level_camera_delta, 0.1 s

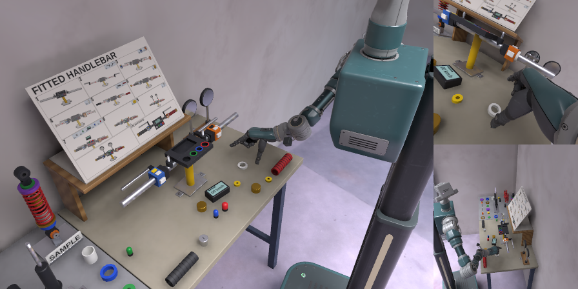R 77 856 1024, -51 86 -7, -82 -46 35, 69, tips 15 -10 124, 15 104 124, 6 44 75, -10 40 66, -22 39 60. Base. Camera 924, -2 62 78, 100 3 0

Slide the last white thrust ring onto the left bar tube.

R500501500499500499501t500500500i500499500m500500501r500500501l500500500 B500500500
